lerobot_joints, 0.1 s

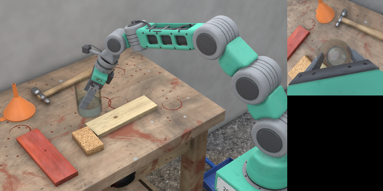R joints 78 34 12 70 -21 38 -19, 297 -637 66, 36 -32 -88, -67 -74 0, 90. Torso joints 504. Camera 966 560 1085, -49 -63 -60, -79 62 -1
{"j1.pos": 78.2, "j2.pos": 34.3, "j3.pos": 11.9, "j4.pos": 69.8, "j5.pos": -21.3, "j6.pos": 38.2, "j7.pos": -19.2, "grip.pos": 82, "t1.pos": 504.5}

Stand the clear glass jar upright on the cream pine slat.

{"j1.pos": 78.4, "j2.pos": 33.4, "j3.pos": 11.1, "j4.pos": 69.6, "j5.pos": -21.9, "j6.pos": 40.0, "j7.pos": -18.3, "grip.pos": 73, "t1.pos": 504.7}
